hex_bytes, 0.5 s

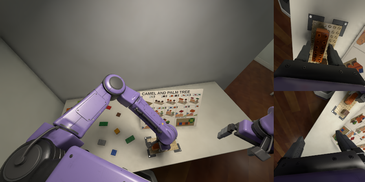R 393 455 114, 0 100 0, -81 0 59, 94. L 144 719 169, 0 100 0, -17 0 98, 49. Base. Camera 1540, 0 76 65, 100 0 0

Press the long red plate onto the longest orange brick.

80080080080080080000095C9885D67FE7F88757BE800800800
